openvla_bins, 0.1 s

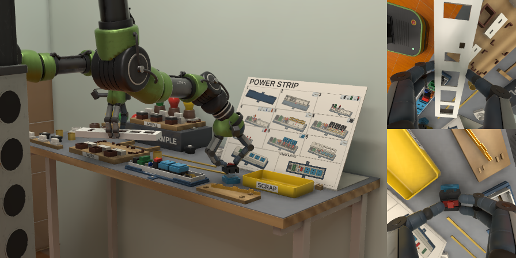R 102 103 1601, 4 98 20, -96 10 -28, 23, tips 0 -20 128, 12 20 131, -12 20 130. L -238 6 1799, 0 98 18, 25 -17 95, 51, tips 0 33 145, 12 -36 146, -12 -36 146. Base. Camera 444, 0 -98 -18

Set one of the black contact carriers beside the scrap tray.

128 130 128 128 128 128 17 128 128 128 128 128 128 128 128 128 128 128 128 128 128 128 74 128 128 128 128 128 128 128 128 128 128 128 128
